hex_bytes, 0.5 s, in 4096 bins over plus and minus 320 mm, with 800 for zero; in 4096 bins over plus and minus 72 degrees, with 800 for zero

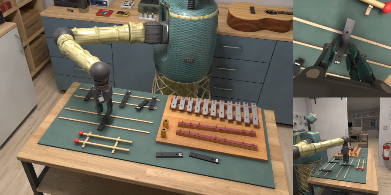R -199 906 1059, 1 100 0, -97 1 23, 34. Base. Camera 977, 0 61 79, 100 -1 0

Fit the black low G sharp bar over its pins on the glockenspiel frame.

8178048CB7FE7F87FFAFC800800800
